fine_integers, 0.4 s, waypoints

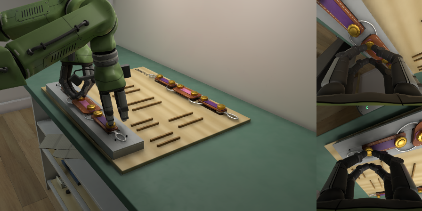R 323 -167 72, 11 -4 -99, 31 95 0, 9, tips 18 -11 147, 18 13 146, -18 5 145, -18 -7 146. L 299 26 73, -14 -15 -98, 72 -69 0, 8, tips 18 12 147, 18 -13 147, -18 -6 145, -18 6 145. Base. Camera -7 -791 442, 54 72 -43, 81 -59 2
32257,-16746,7154,4699,29861,-354,871,1779,-1130,14652,1842,1341,14615,-1842,454,14550,-1842,-654,14558,29858,2613,7318,28031,11955,-2917,848,1837,1184,14658,1842,-1265,14684,-1842,-554,14515,-1842,575,14511,0,0,0

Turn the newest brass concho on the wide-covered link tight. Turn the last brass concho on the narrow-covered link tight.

31319,-17778,7118,16711,25347,-1042,0,1889,-33,14147,1842,-258,13911,-1842,-883,13861,-1842,682,13911,29424,3638,7179,31204,-399,-3253,0,1839,38,14160,1842,486,13927,-1842,681,13925,-1842,-660,13921,-6,1,0
